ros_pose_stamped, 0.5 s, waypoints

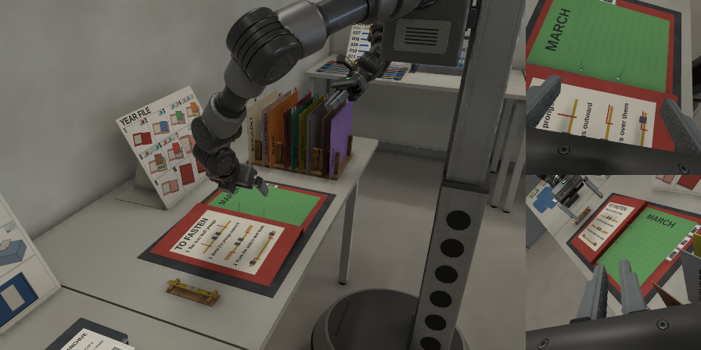R 298 -55 271, 37 81 -46, 79 -53 -30, 14. L 415 338 145, -1 -71 -71, -100 1 0, 110. Base. Camera -40 1306 690, 35 -83 -43, -92 -39 1
right_pose: {position: {x: 0.2978, y: -0.0550, z: 0.2713}, orientation: {x: -0.787, y: -0.333, z: -0.384, w: 0.350}}
right_gripper: {position: 0.0143}
left_pose: {position: {x: 0.4149, y: 0.3384, z: 0.1449}, orientation: {x: 0.651, y: -0.656, z: 0.268, w: 0.272}}
left_gripper: {position: 0.1100}
base: {forward: 0.0000, left: 0.0000, turn_left: 0.000}

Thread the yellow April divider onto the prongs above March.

right_pose: {position: {x: 0.3720, y: -0.2361, z: 0.2710}, orientation: {x: -0.720, y: -0.547, z: -0.298, w: 0.306}}
left_pose: {position: {x: 0.4146, y: 0.3387, z: 0.1452}, orientation: {x: 0.652, y: -0.656, z: 0.268, w: 0.272}}
